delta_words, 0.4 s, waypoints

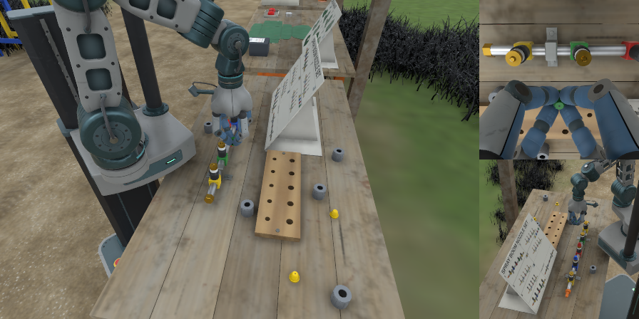R -25 444 614, 1 100 -1, 82 0 57, 9, tips 0 -13 157, 14 0 156, 0 15 158, -14 0 157. Base. Camera 588, -1 65 76, 100 2 0

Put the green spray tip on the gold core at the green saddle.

R left 37 up 12 away 41 tipaway 0 close 9t500508496i490500494m500486493r511500494 B500500500
